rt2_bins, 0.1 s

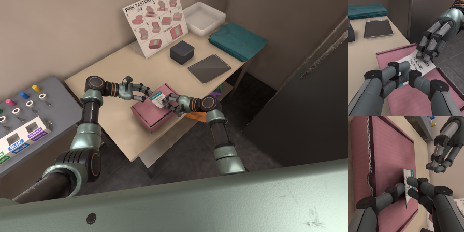R 554 -27 102, 47 75 -47, 42 28 86, 2, tips 0 -10 144, 12 9 146, -12 10 147. L 594 52 137, 13 -86 -50, -99 -15 0, 0, tips 0 1 142, 12 -1 144, -12 -1 144. Base. Camera 119 -8 747, 49 -6 -87, -13 -99 0

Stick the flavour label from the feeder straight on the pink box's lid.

0 128 128 128 128 128 128 251 128 128 128 128 128 128 128 128 128 132 124 120 128 128 128 255 128 128 128 128 128 128 128 128 128 128 128 128
